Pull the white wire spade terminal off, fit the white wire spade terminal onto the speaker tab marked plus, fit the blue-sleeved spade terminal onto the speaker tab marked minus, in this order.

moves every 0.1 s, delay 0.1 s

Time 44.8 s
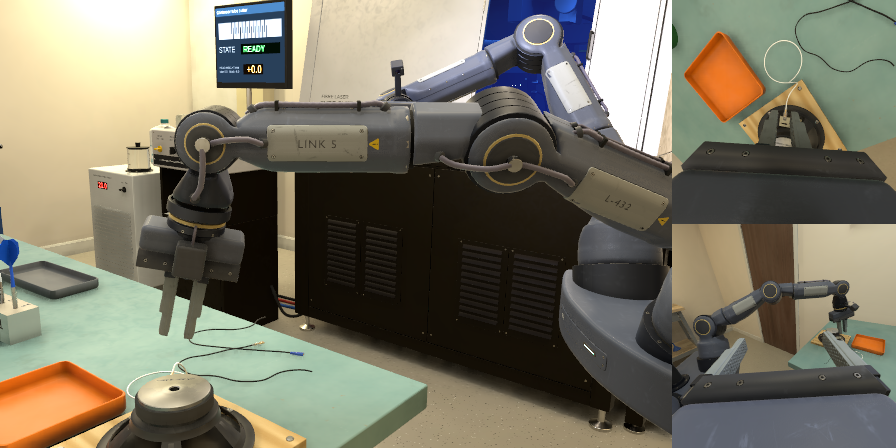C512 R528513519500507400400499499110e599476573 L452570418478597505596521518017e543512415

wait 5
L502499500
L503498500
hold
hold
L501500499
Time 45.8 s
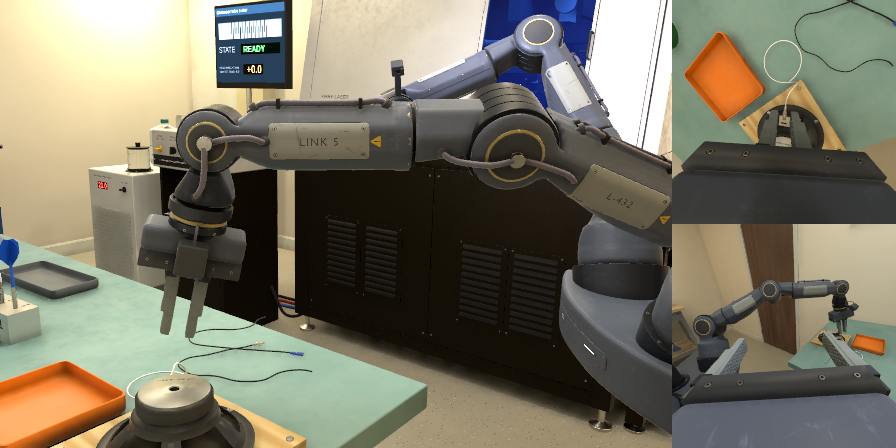C512 R528513519500507400400499499110e599476573 L452570418478597505596521518017e544511415

L501504499
L501509500
L500516500
L499520500
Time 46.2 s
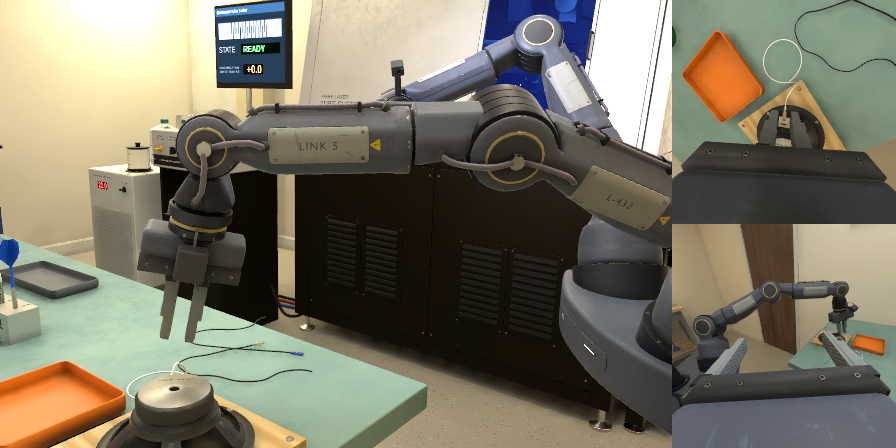C512 R528513519500507400400499499110e599476573 L452573418478597505596521518017e543512414

L499519500
L499514500
L500510500
L500508500
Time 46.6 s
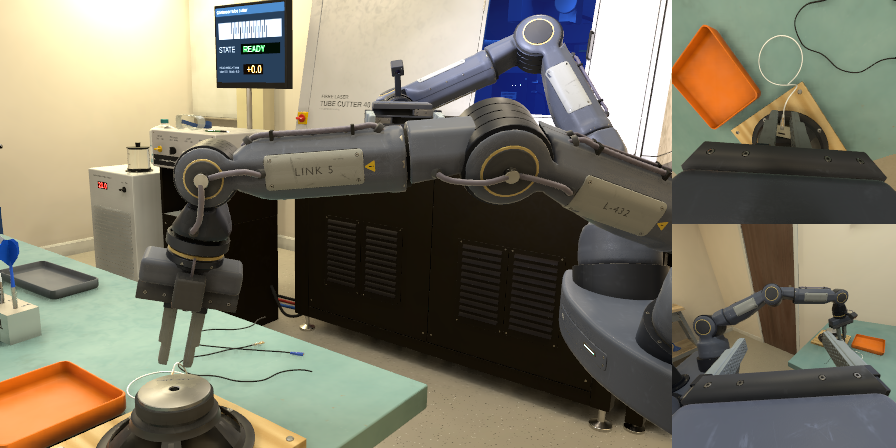C512 R528513519500507400400499500110e599476573 L451581418478597505596521518017e542516414

L500505500
hold
hold
L501499500500501501483
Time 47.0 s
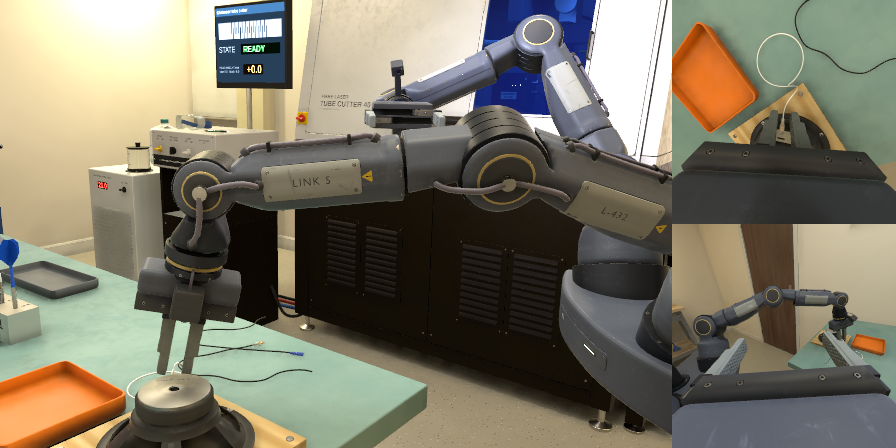C512 R528513519500507400400499499110e599476573 L450583418478597505596521518017e542517415

hold
L502499499500500500500
hold
hold
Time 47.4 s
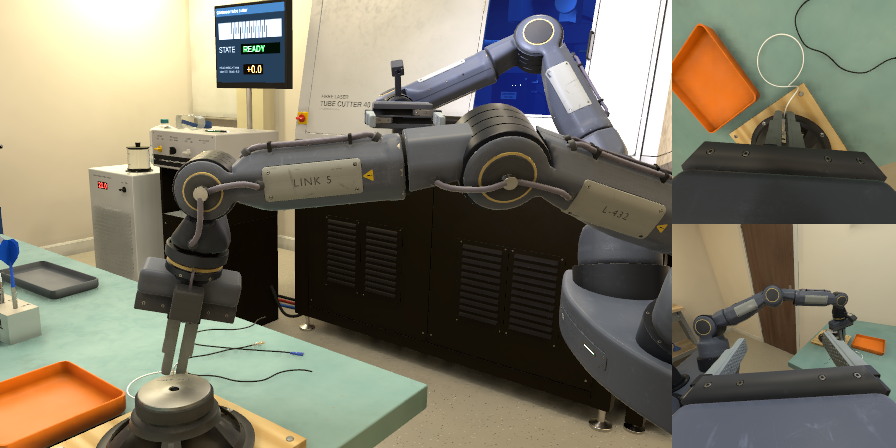C512 R528513519500507400400499500110e599476574 L450582418477597505596522518004e542516414

hold
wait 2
L502499502
L501499504
L501499506
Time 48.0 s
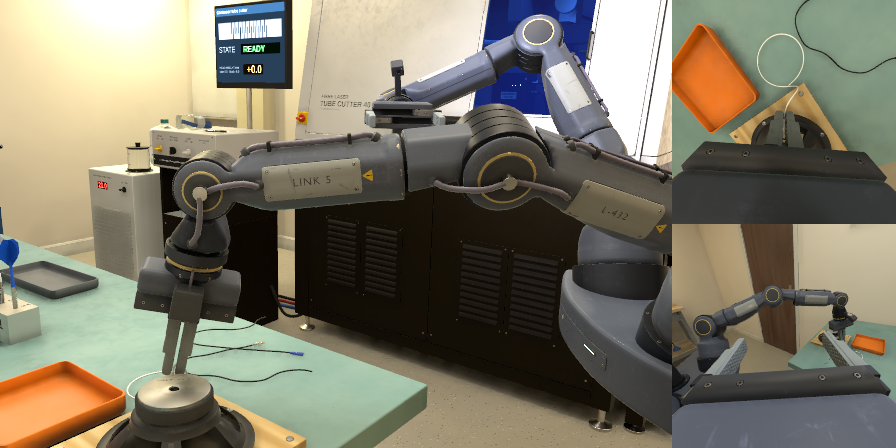C512 R528513519501507400400499499110e599476573 L450582418477597504596522518004e542517415

L501499508
L500498510
L500498512
R501500501
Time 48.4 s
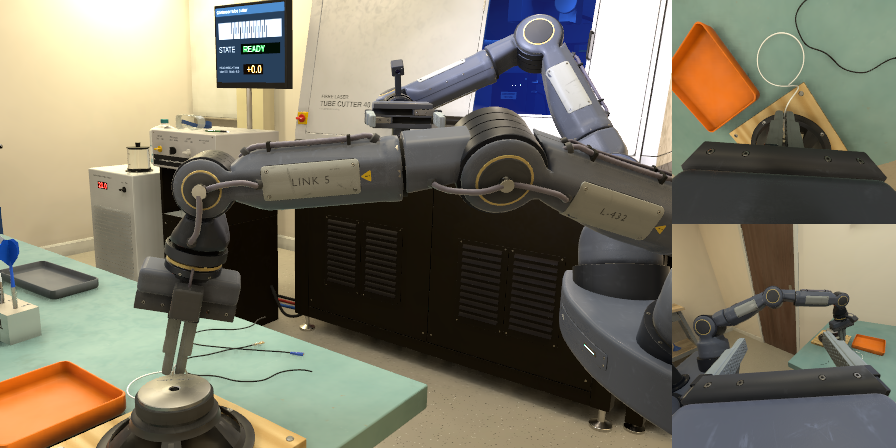C512 R528513519501507400400499499110e599476573 L450583418478597503596521518004e541517416

L500498514
hold
hold
hold
L499498517
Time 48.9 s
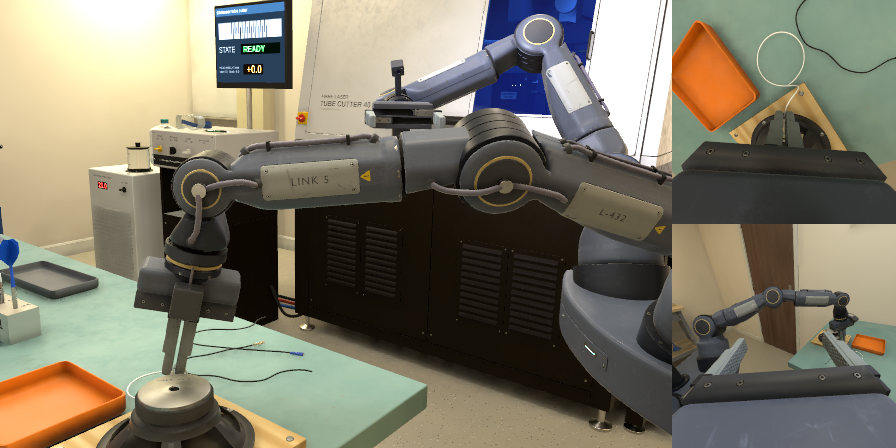C512 R528513519500507400400499500110e599476573 L450583418478598502596521518003e541518416

L499497519
hold
L499497520
hold
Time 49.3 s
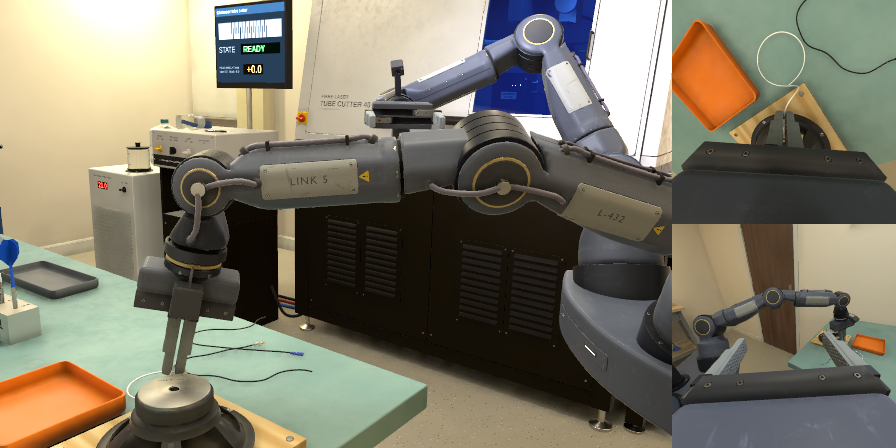C512 R528513519500507400400499499110e599476573 L450583418478598501596521518003e541518417

hold
hold
L499497520505502501500
L499497521506502502500
L499497522507503502500
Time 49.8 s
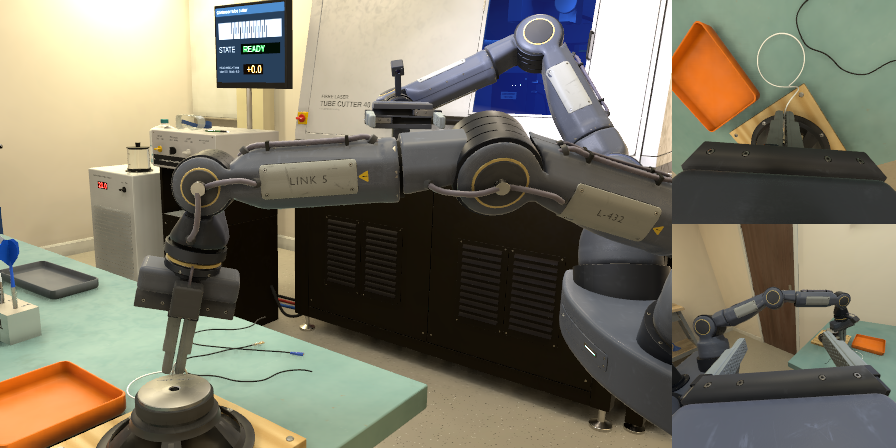C512 R528513519500507400400499500110e599476574 L450582419478598502596521518003e541518418

L500498512
L501499500502500501500
R502499497 L502499498
R502499499
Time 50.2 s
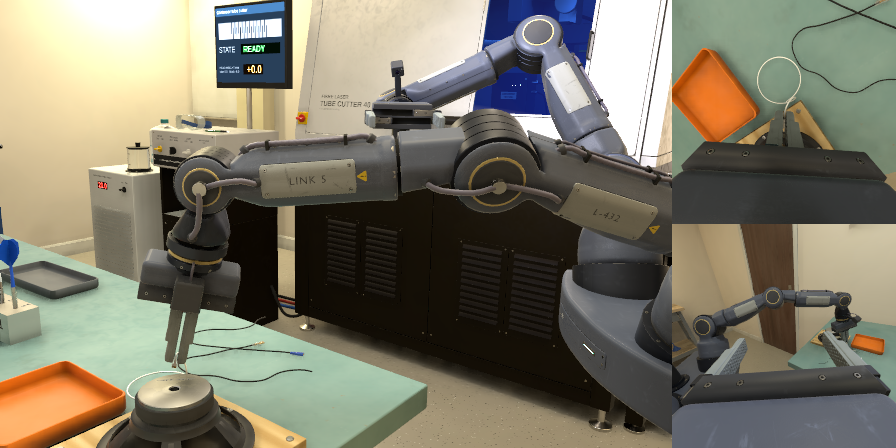C512 R528514519501507400400499499110e599476574 L449582425476597508596522517003e541517417

L502499500
hold
L501499500
L501499501
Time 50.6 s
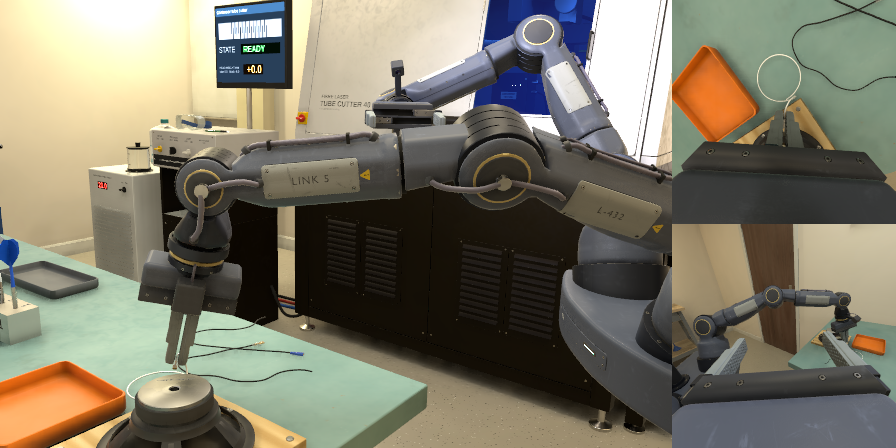C512 R528513519501507400400499499110e599476573 L449582424476597509596522517003e541517417

hold
hold
hold
L504499499499500498500
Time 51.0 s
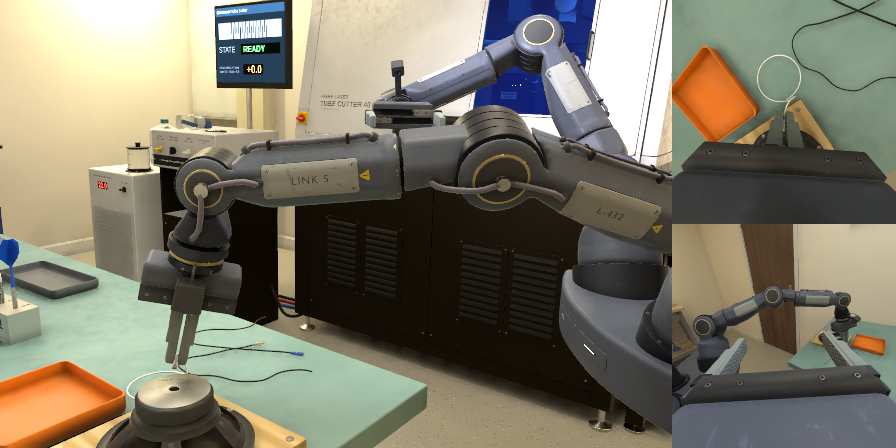C512 R528513519500507400400499499110e599476573 L449582425476597509596522517003e541517417

L507499499499501496500
L512500498498501493500
L514500496497501492500
L512500495497501494500
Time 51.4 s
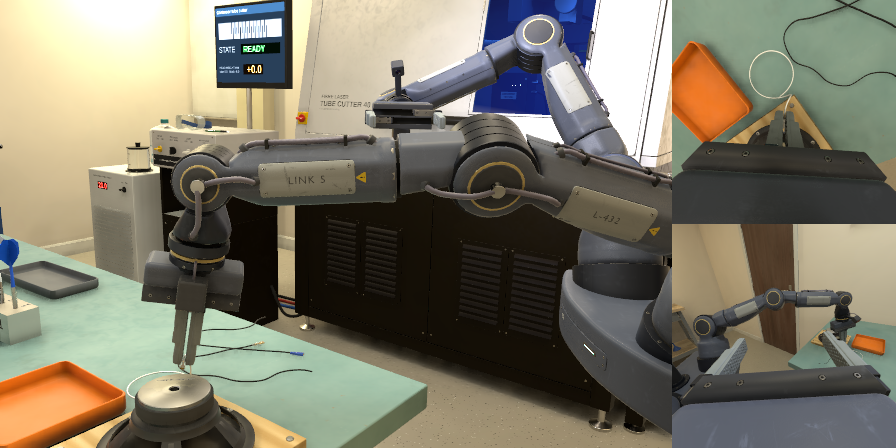C512 R528513519500507400400499500110e599476573 L453582424486599506598513516003e540520419

L509500494498500496500
L506500495
L503500496500500499500
hold
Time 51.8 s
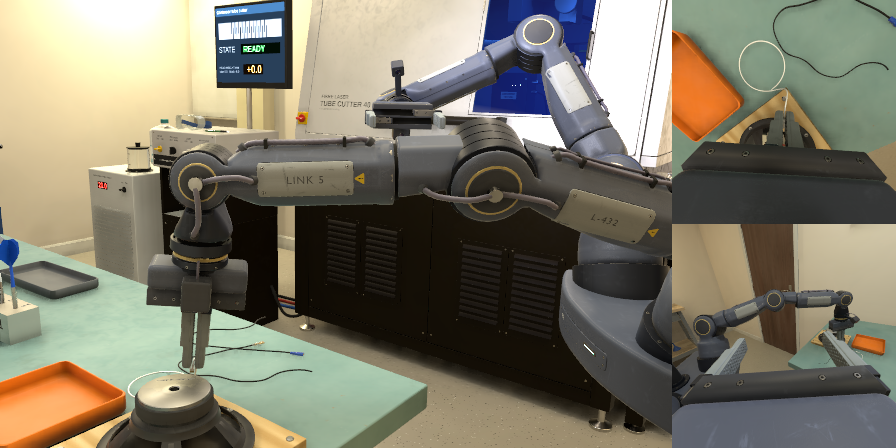C512 R528513519500507400400499499110e599476573 L455582422489599504598510515003e540521419

hold
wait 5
L502499498
L503500497
L503500496
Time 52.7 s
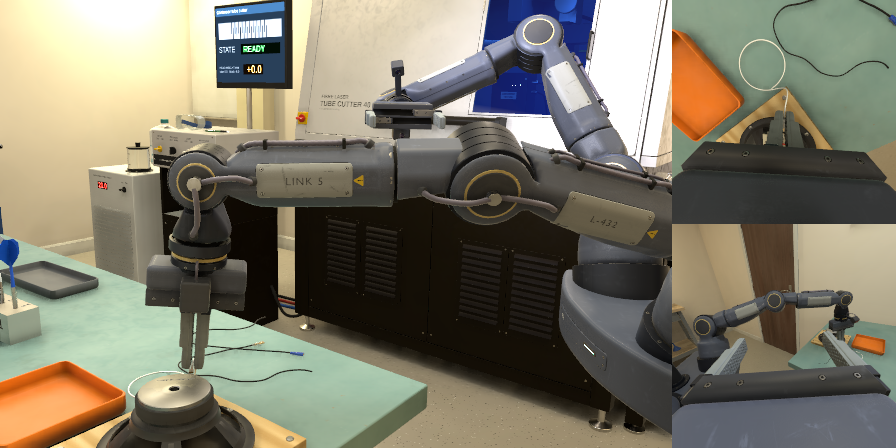C512 R528514519500507400400499499110e599476573 L455582421490599504598510515003e540521418

L502500495
L503500493499500500500
L504500489498499500500
L504501486497499500500
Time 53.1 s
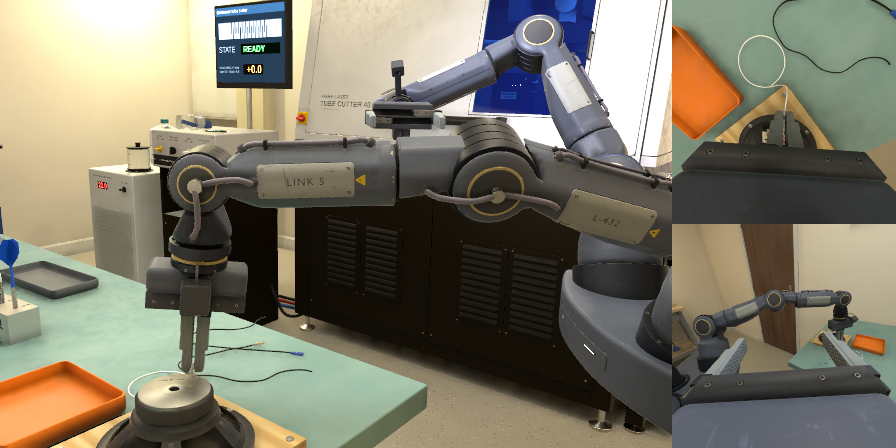C512 R528514520500507400400499500110e599476574 L455582420489599504598510515003e540520417

L505502482496499499500
L505502477496498499500
L506503474495498499500
L506503475495498499500
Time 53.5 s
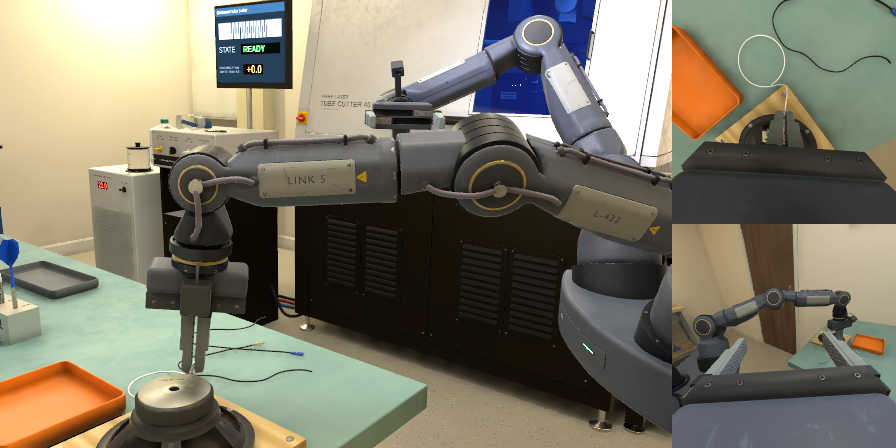C512 R528514520500507400400499500110e600476574 L456583419489599504598510515004e541519416

L505502479
L505502480
L505502481
L505502484
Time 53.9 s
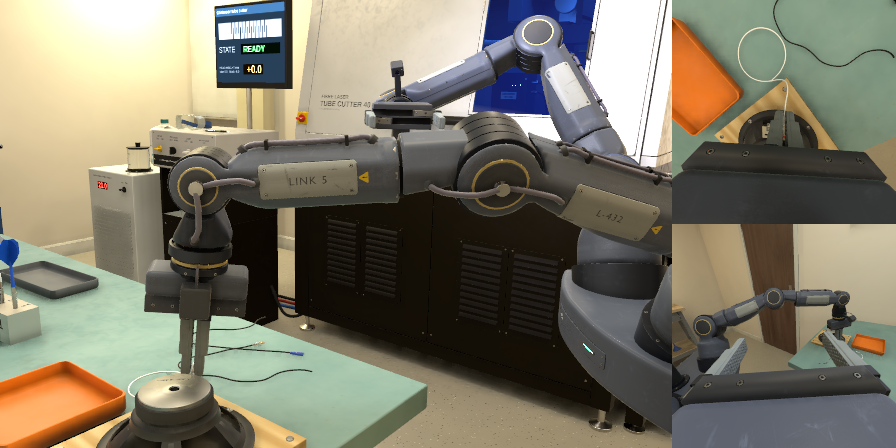C512 R528514520501507400400499499110e599476573 L456583418489599504598510515003e541519415

L504501488496499499500
L503500495498500499500
L502499501500500499500
L501498505500500500500
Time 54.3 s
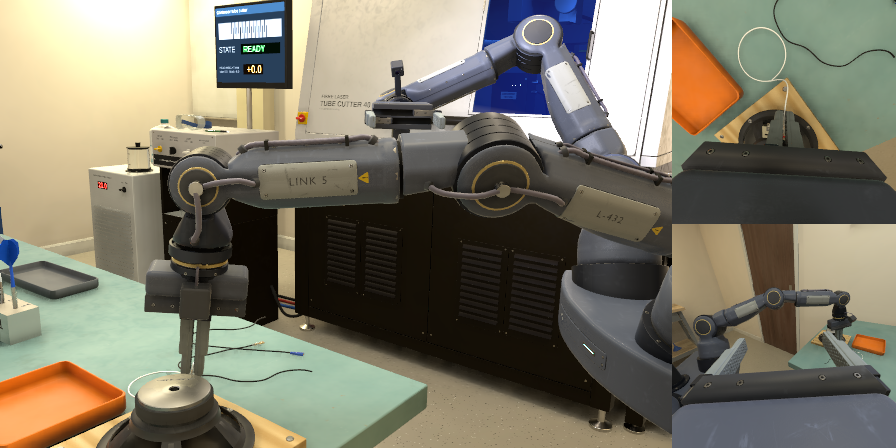C512 R528514519501507400400499499110e599476573 L456583418489599504598510515003e541520416

L501498508501501500500
L500497509
L500497510
hold
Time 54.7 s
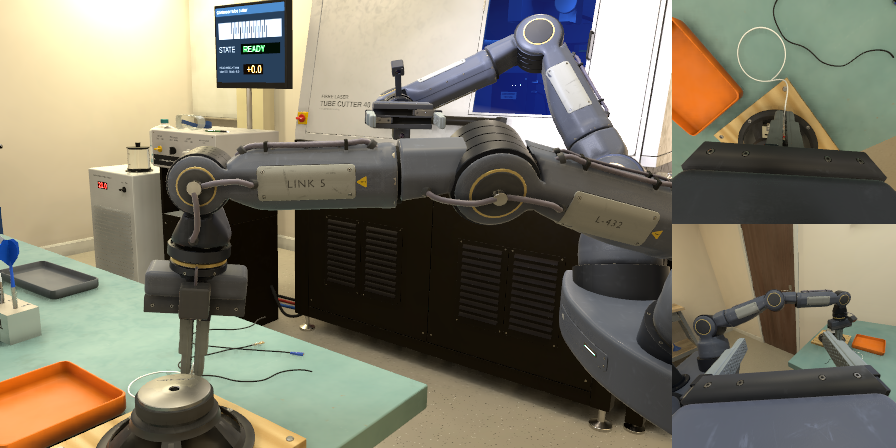C512 R528513519500507400400499500110e599476573 L456583418490599504598509515003e540522417

hold
L500497511
L500497511
hold
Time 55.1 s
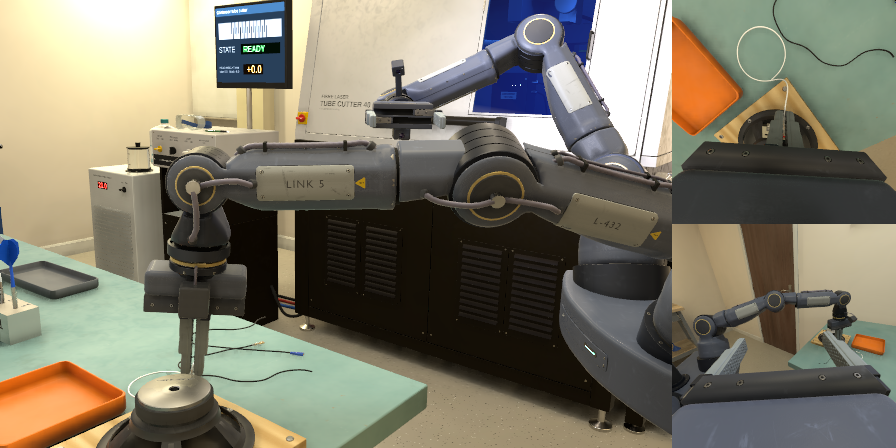C512 R528513519500507400400499500110e599476573 L456583418490599503598509515003e540521418

hold
L501498505502501501500
L502498501501500501512
L502499500501500501500
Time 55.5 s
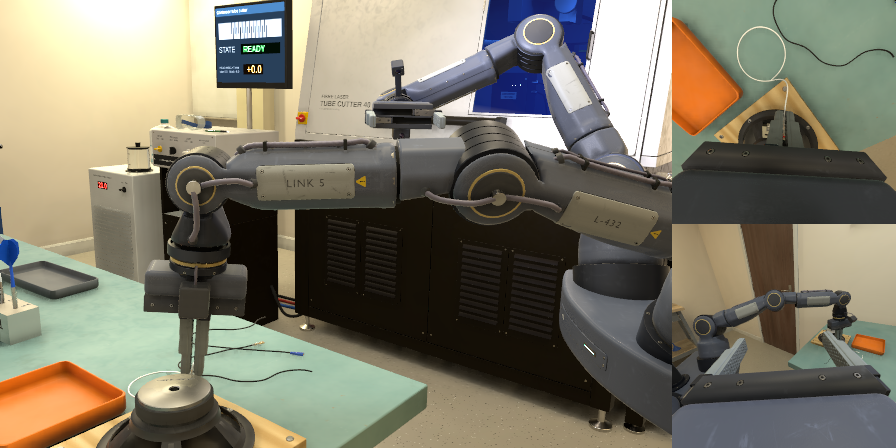C512 R528513519500507400400499500110e599476574 L456583418490599503598509515003e540520417

hold
hold
hold
hold
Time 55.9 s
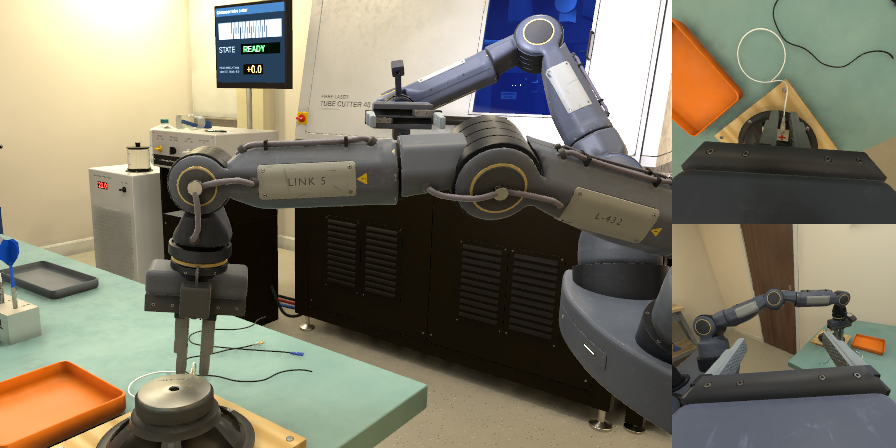C512 R528514520500507400400499500110e599476574 L456583418489599504598510515015e541520417

hold
hold
L501499500
hold
hold
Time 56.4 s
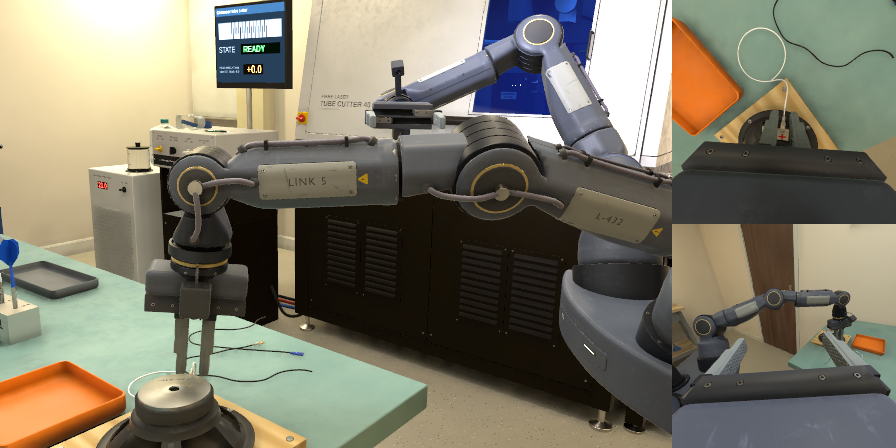C512 R528513519500507400400499499110e599476573 L456583418489599504598510515015e540520416

R501499500 L502498500
R501494500e498496501 L502494499e499497501
R501486500e498487501 L502486499e499489501
R502479499e499481500 L502479500e499483501
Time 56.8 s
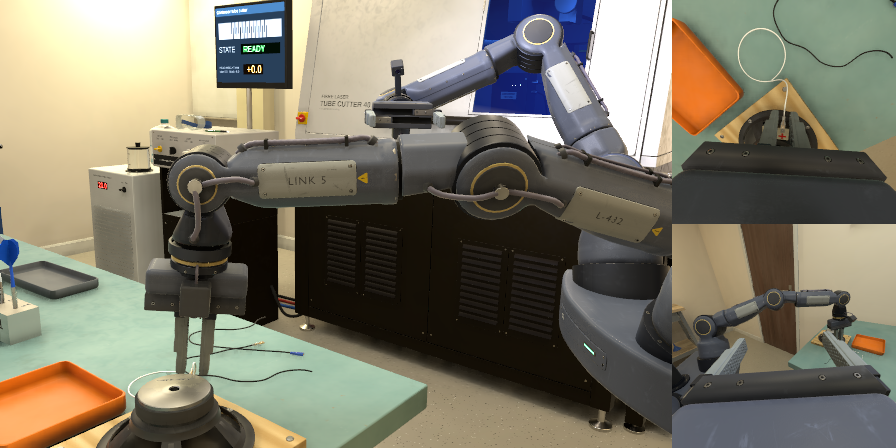C512 R528512519501507400400499499110e599473573 L456581418490599504598510515015e541517416

R502476499e500480499 L502476500e499483501
R501476500e500481500 L501476500e499484502
R501478500e498481501 L501478500e499484501
R501484500e496482502 L502484500e499484500
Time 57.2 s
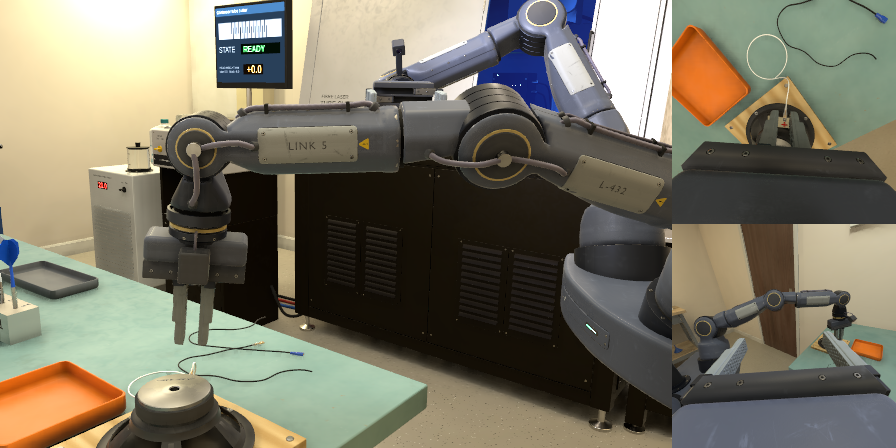C512 R528501519500507400400499499110e600464573 L456570418489599504598510515015e541508417

R501493499e496489502 L502493499e499490500
hold
hold
hold
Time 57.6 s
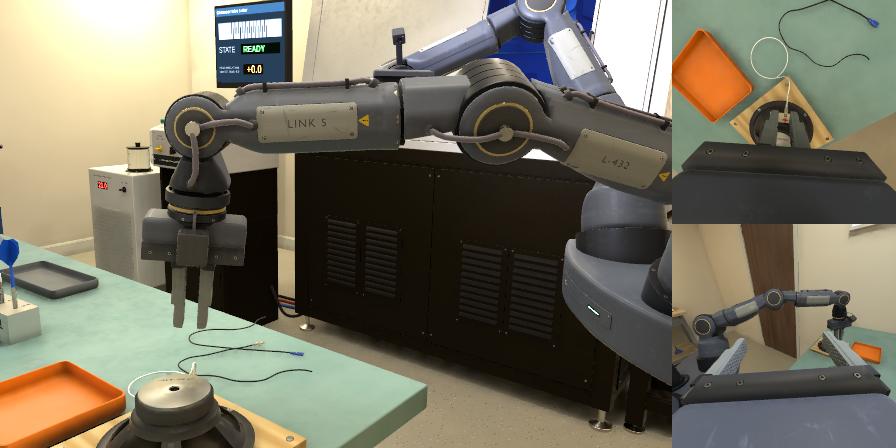C512 R528499519500507400400499500110e599461574 L456568418489599504598510515015e540505416

L502498500
hold
R501499500 L503500503500497500500
L506501507500494499500
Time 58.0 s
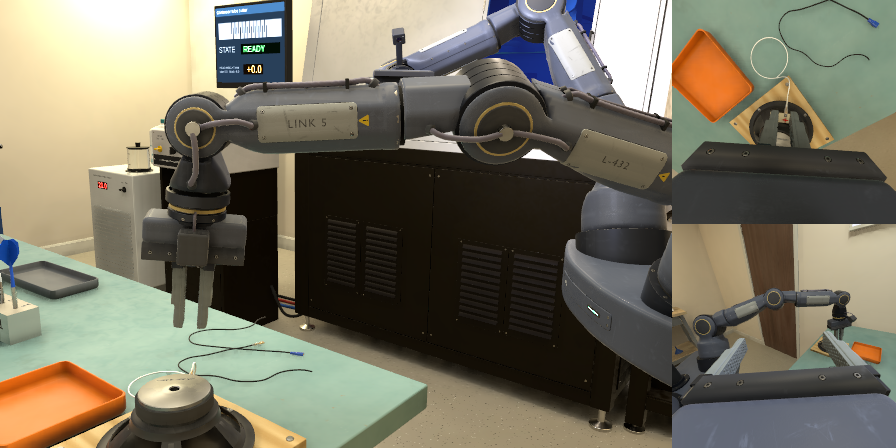C512 R528499519500507400400499500110e599461574 L456568418489599504598510516015e541504416

L511503515501488498500
L515505522501481498500
L518507528501476498500
L521508533502472497500
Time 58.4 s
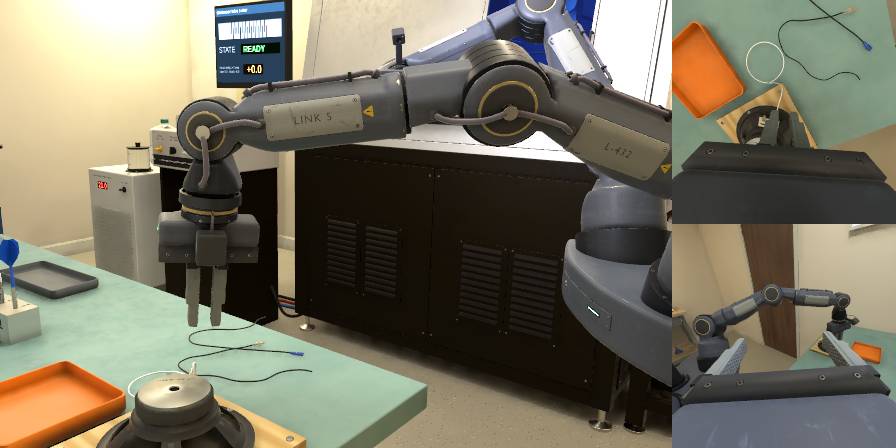C512 R528499519500507400400499499110e599461574 L460570426491600503592507538015e543496419

L523509535502470496500
L523509536501469496500
L522509535500469496500
L522510536500469497500
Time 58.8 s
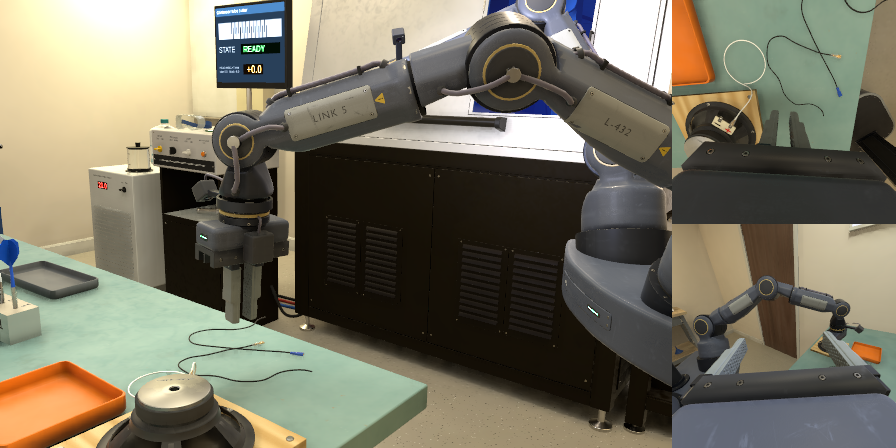C512 R528499519501507400400499499110e599461574 L470574442496600502566502575015e546490427

L522511534500471497500
L522513534500472497500
L518518529500480498500
L512520520500491499500
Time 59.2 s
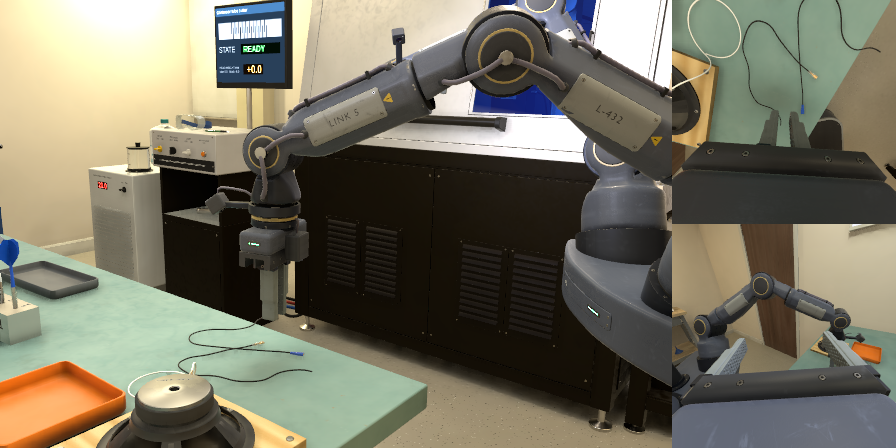C512 R528499519500507400400499499110e599461574 L479580457500600500529500596015e547488437

L507517511500497500500
L505512507
L503506503
L502503501
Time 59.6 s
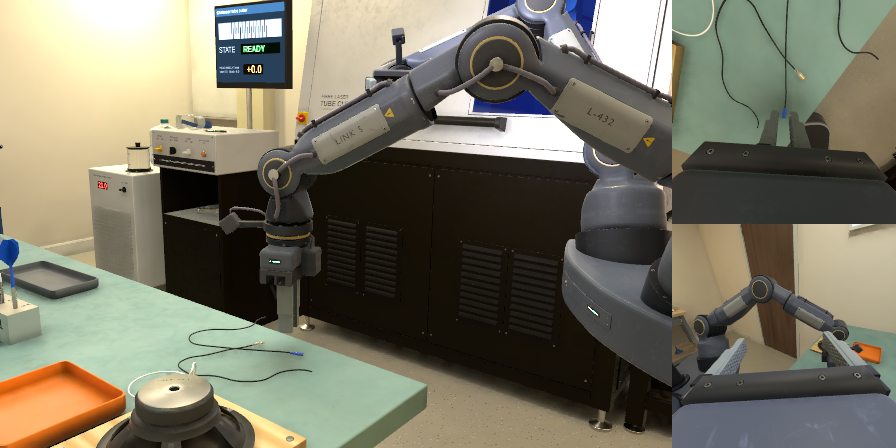C512 R528499519500507400400499499110e599461574 L481587462500600500524500597015e546490440

hold
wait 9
L500499499
hold
hold
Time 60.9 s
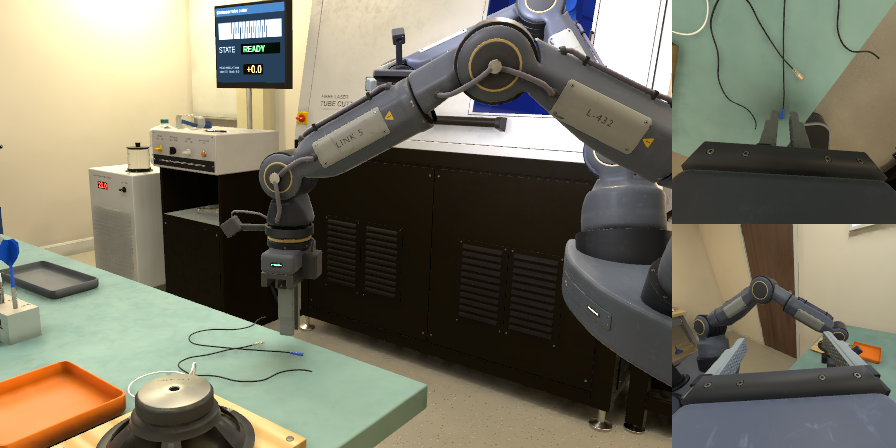C512 R528499519500507400400499499110e599461574 L481588463500600500524500597015e546490440

L501503499
L501508498
L501512498
L501514498
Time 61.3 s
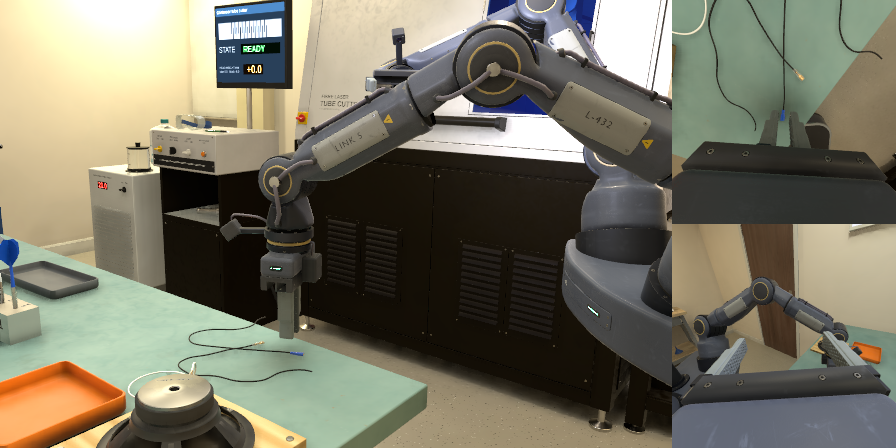C512 R528499519500507400400499499110e599461574 L481590462500600500524500597015e545492440

L501512499
L501508499
L501506499
L501506499
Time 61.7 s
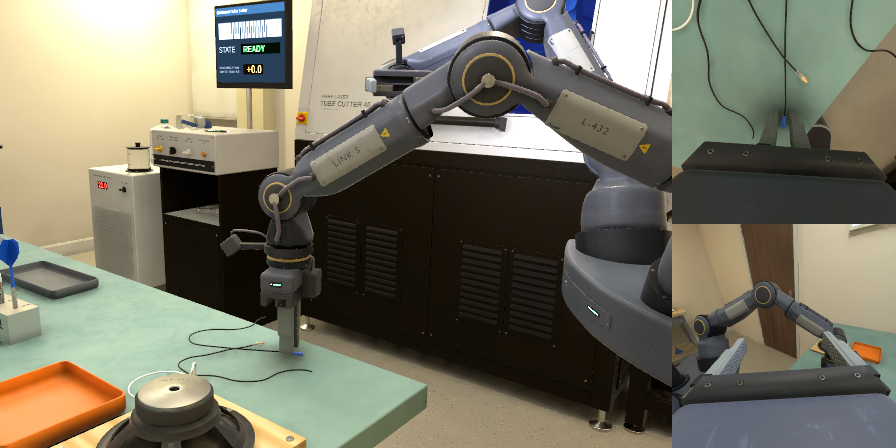C512 R528499519500507400400499499110e599461574 L481595462500600500524500597015e544495440

L501504500
hold
hold
hold
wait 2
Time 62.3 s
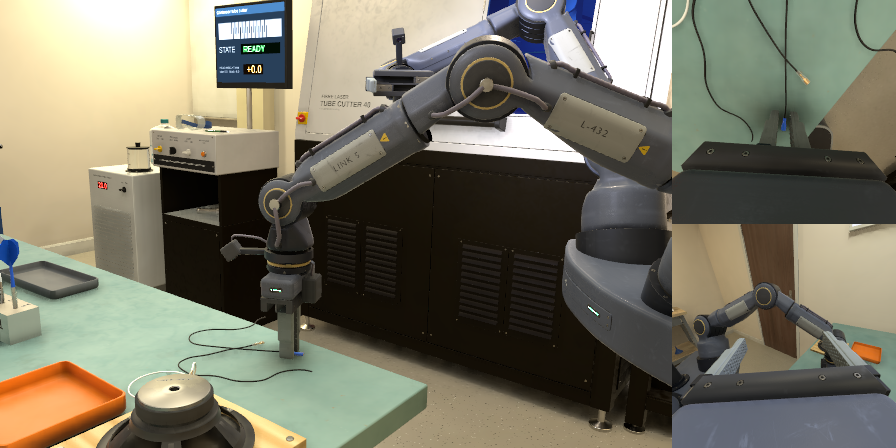C512 R528499519500507400400499500110e599461574 L481596462500600500524500597015e544495440

hold
L501500500
L501499500
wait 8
L501499499
hold
hold
hold
L501499499500500500485
hold
hold
hold
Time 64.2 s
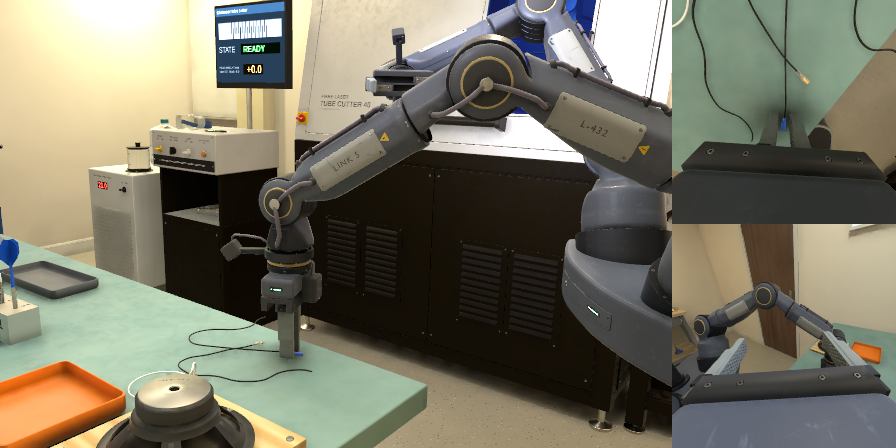C512 R528499519500507400400499499110e599461574 L481596462500600500524500597004e544495440

hold
hold
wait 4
L501493499
L500488497500502501500
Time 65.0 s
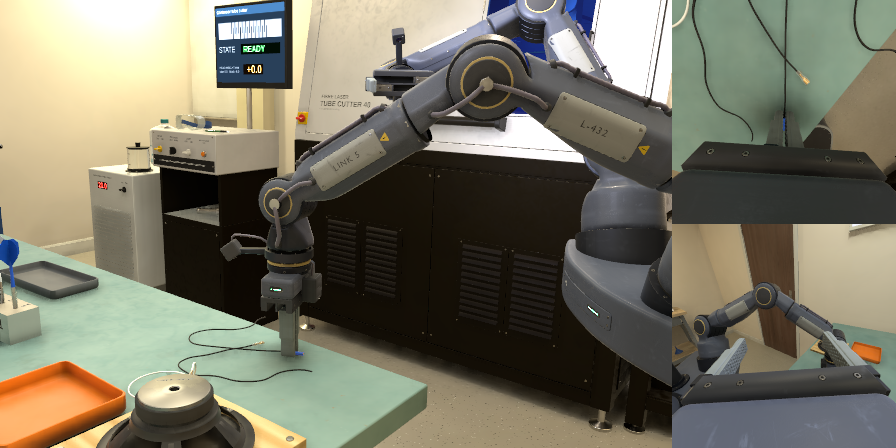C512 R528499519500507400400499499110e599461574 L481595462500600500524500597003e544495440

L497488492500507502500
L494491486500512504500
L492494480500515505500
L490495477499517506500
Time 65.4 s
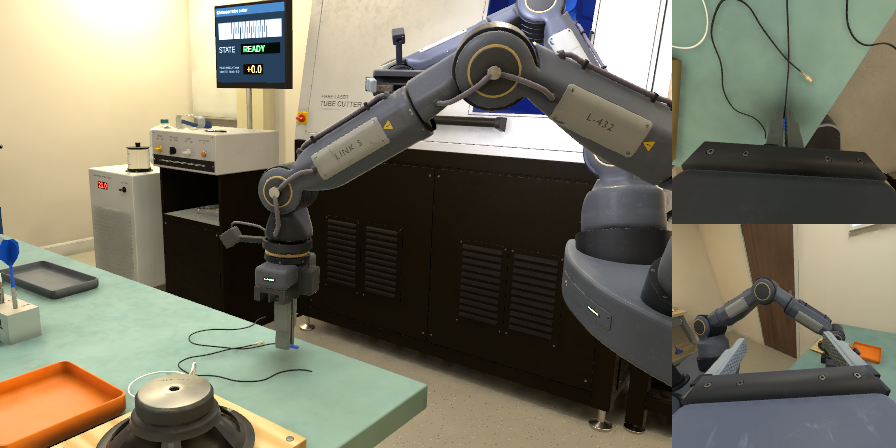C512 R528499520500507400400499499110e599461574 L478591457495600500539502592003e545491436

L489496477498518506500
L489495478498518506500
L488493478498519506500
L487492479498518505500
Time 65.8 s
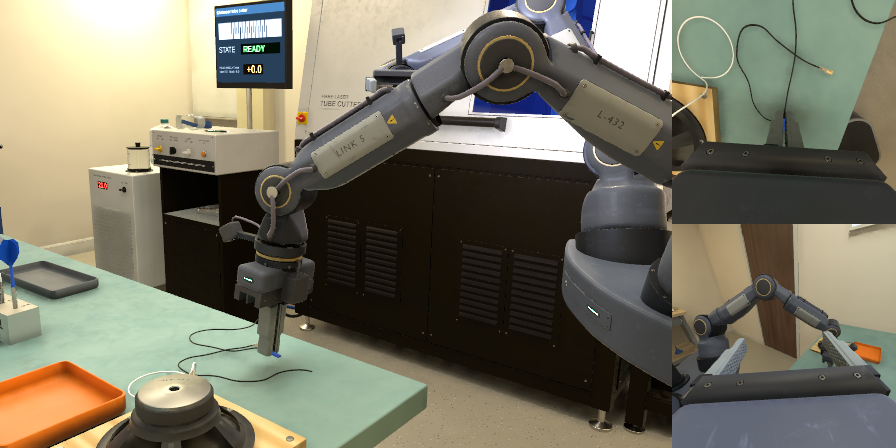C512 R528499519500507400400499499110e599461574 L473589447486599500563509577003e546489428

L486489479497518505500
L485487480497519504500
L483484480496519503500
L482483481496518502500
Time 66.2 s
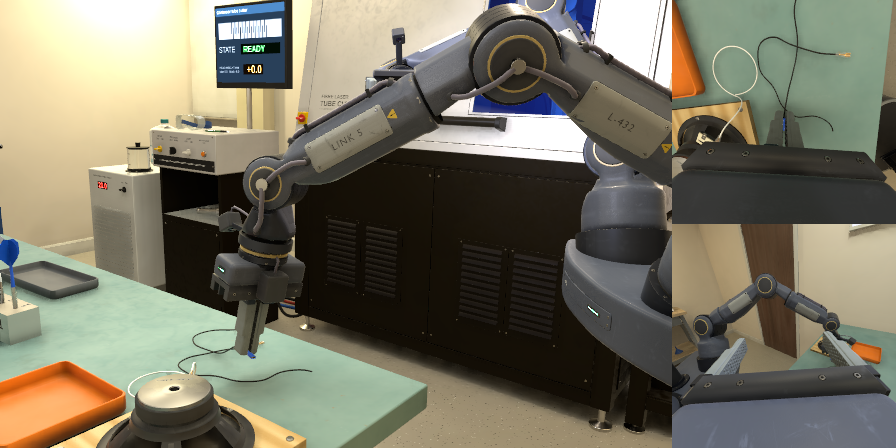C512 R528499519500507400400499500110e599461574 L466584438480598500582516555003e546490422

L480483481496519502500
L478485481497518501500
L474490481498517500500
L473496481499516499500
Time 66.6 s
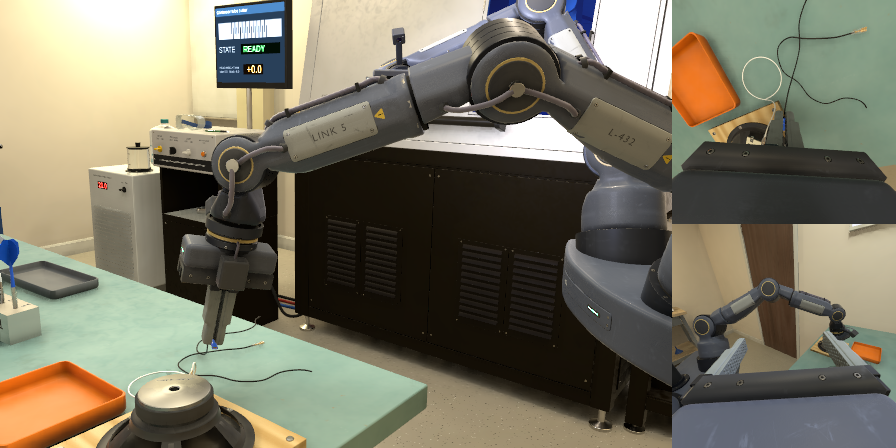C512 R528498519500507400400499500110e599461574 L456578430479598501593519530003e543498418

L479503482500512499500
L488509484501507499500
L496509486501504499500
L501507488500501498500
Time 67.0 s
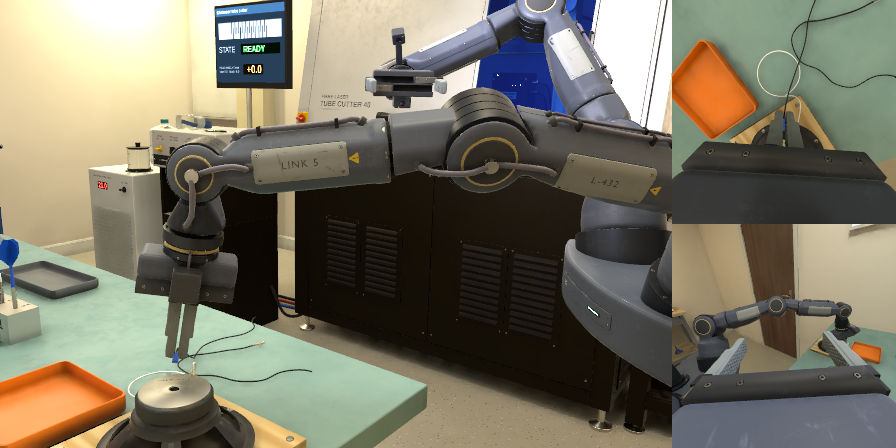C512 R528499519500507400400499500110e599461574 L449581422482598505597517517003e538515419

L503503492500500499500
L503502497
hold
hold
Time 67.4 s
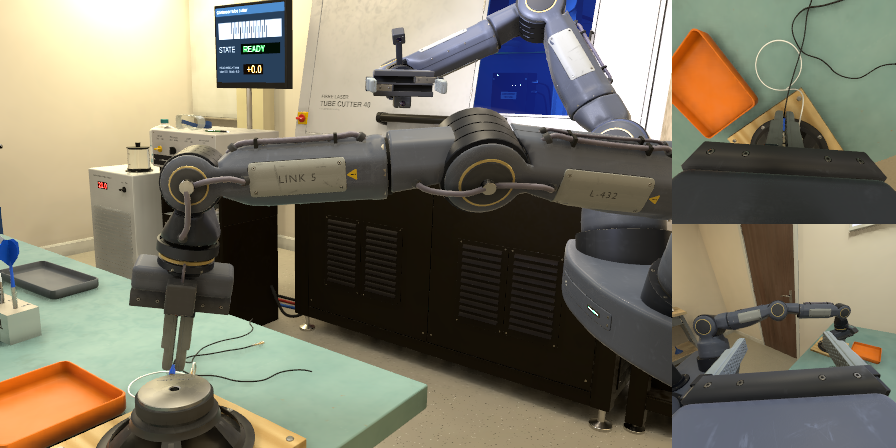C512 R528499519500507400400499499110e599461574 L449582420483599505597515517003e538518419

hold
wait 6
L503499500
hold
hold
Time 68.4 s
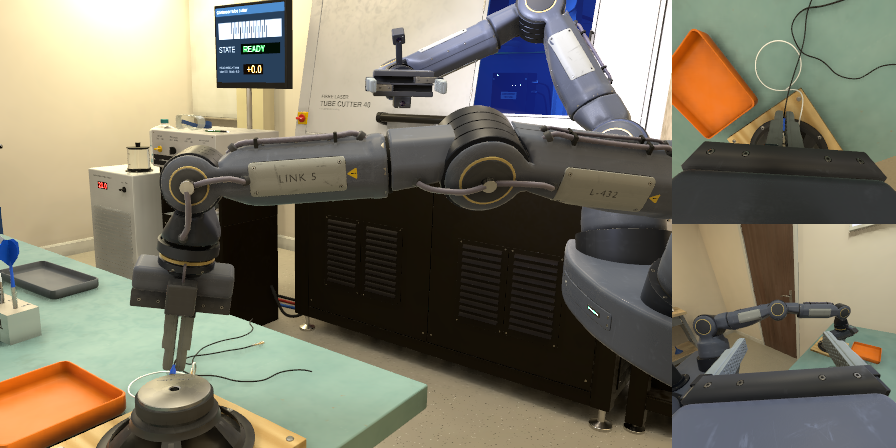C512 R528499519500507400400499499110e599461574 L450582420483598505597516517003e538517418

hold
L503500499500501499500
L504500498
L503499497
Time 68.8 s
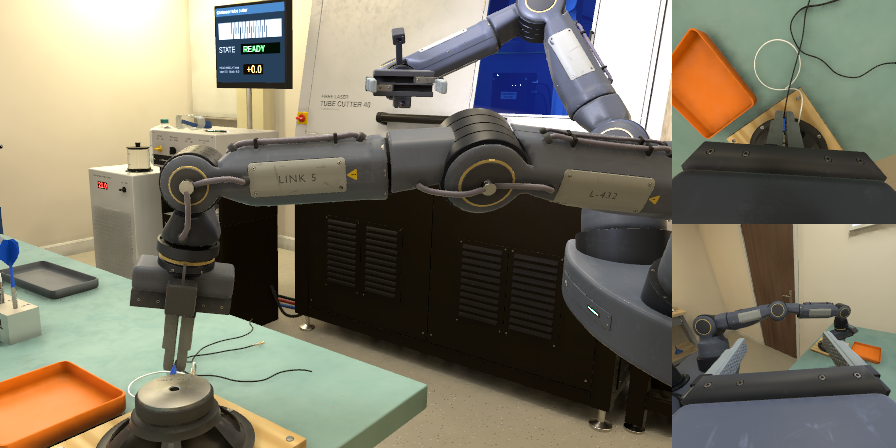C512 R528499519500507400400499499110e599461574 L450582420484599505598515517003e538518419

L503498495500500500500
L503500494
L504500493499499499500
L504501491498499499500
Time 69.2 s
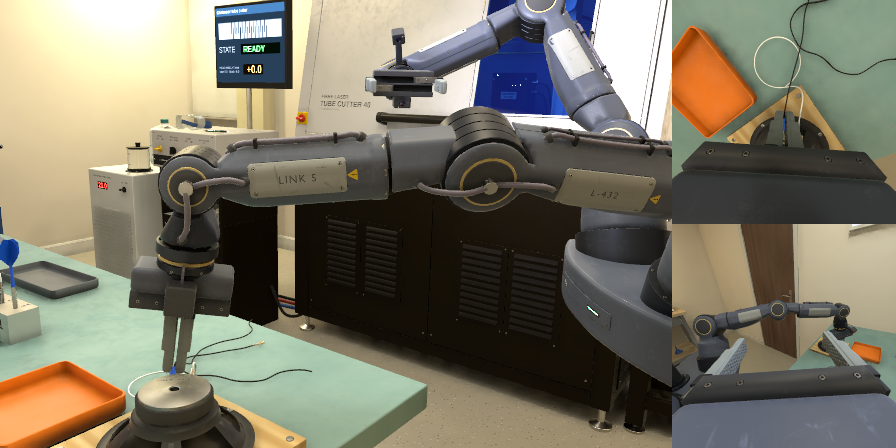C512 R528499520500507400400499500110e599461574 L450582419484599505598515516003e538518418

L505501489
L505501488498499499500
L505501487
L505501487
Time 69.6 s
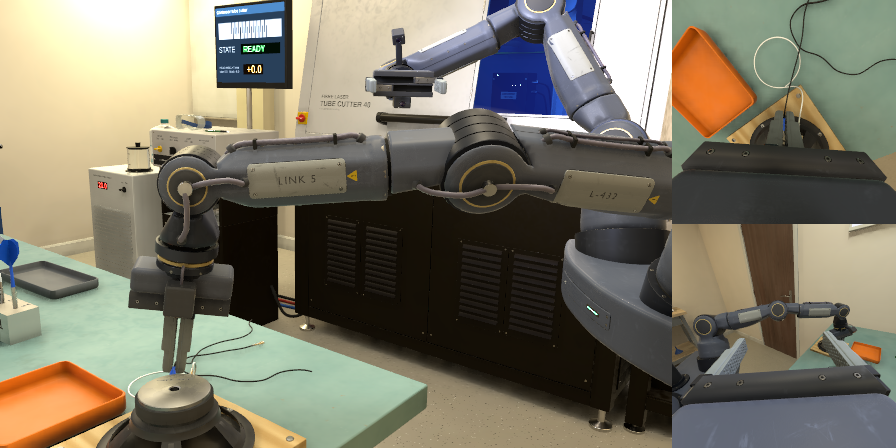C512 R528499520500507400400499500110e599461574 L450582419485599506598514516003e538519418

hold
hold
hold
L506502483496498499500
L506502480495498499500
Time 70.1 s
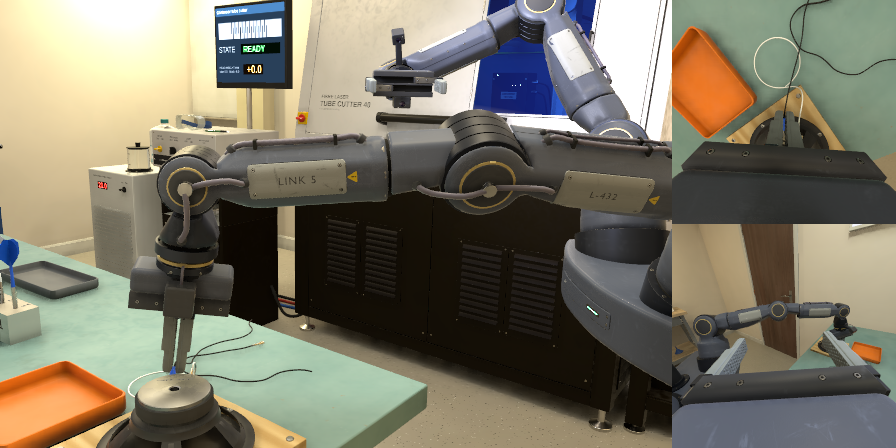C512 R528499520501507400400499499110e599461574 L450582419484599506598515516003e538518417

R502499499 L507503477
L507503475494498498500
L507503476
R501499497 L507503475
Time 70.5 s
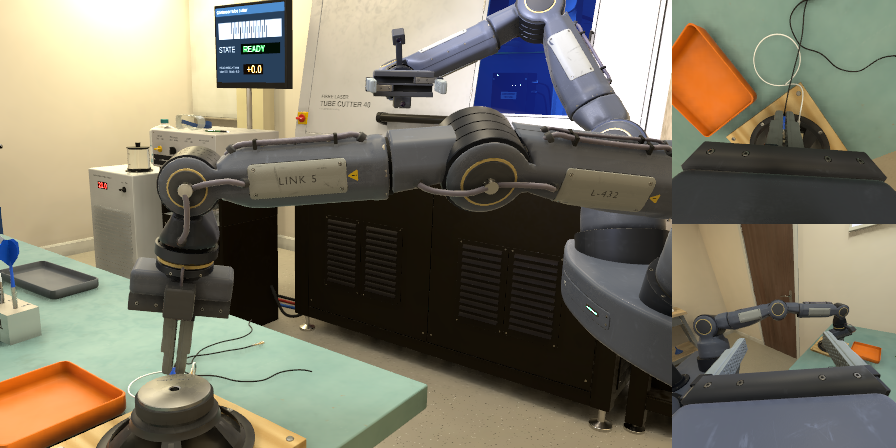C512 R528499520500507400400499500110e600461574 L450582418485599506598514516003e538518417

hold
hold
hold
hold
